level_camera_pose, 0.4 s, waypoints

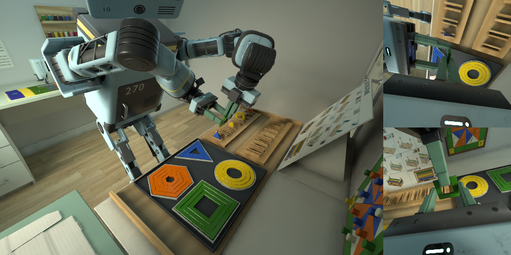R 114 304 574, 72 33 -61, -65 0 -76, 49. L 129 285 563, -26 94 22, 71 34 -61, 5. Base. Camera 1253, 0 51 86, 100 1 0
R529576394572533439435500424049 L532571391474594522571534439005 B500500500

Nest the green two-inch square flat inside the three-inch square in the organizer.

R529576394572533439435500424043 L532571391474594522572534439020
